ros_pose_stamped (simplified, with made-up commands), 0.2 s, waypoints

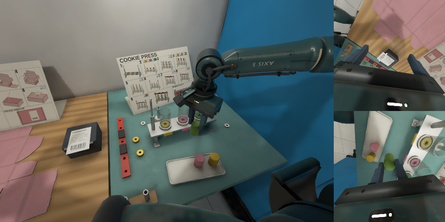R 383 -229 169, 0 1 -100, 88 47 0, 31. L 431 340 296, 0 0 -100, 88 48 0, 110. Base. Head -19 41. Camera 109 -27 512, 71 -24 -66, -33 -95 0
right_pose: {position: {x: 0.3832, y: -0.2289, z: 0.1693}, orientation: {x: -0.515, y: -0.857, z: -0.001, w: 0.003}}
right_gripper: {position: 0.0311}
left_pose: {position: {x: 0.4314, y: 0.3398, z: 0.2957}, orientation: {x: 0.508, y: 0.861, z: -0.001, w: 0.000}}
left_gripper: {position: 0.1100}
base: {forward: 0.0000, left: 0.0000, turn_left: 0.000}
head: {pan: -0.332, tilt: 0.721}

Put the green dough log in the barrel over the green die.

right_pose: {position: {x: 0.4585, y: -0.2866, z: 0.2093}, orientation: {x: -0.515, y: -0.857, z: -0.001, w: 0.002}}
right_gripper: {position: 0.0281}
left_pose: {position: {x: 0.4314, y: 0.3405, z: 0.2956}, orientation: {x: 0.510, y: 0.860, z: -0.002, w: 0.000}}
base: {forward: -0.0004, left: 0.0001, turn_left: 0.000}
head: {pan: -0.334, tilt: 0.721}
